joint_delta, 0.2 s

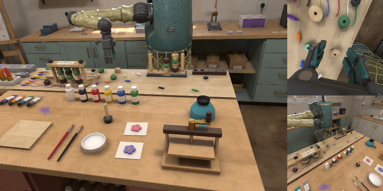R joints 135 90 47 135 -89 -91 -36, 475 -429 941, 0 1 -100, -99 16 0, 58. Torso joints 611. Base. Camera 1854 -112 1467, -86 -7 -51, -4 100 -7

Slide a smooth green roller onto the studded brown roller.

R497565499481458469433500 B500500500
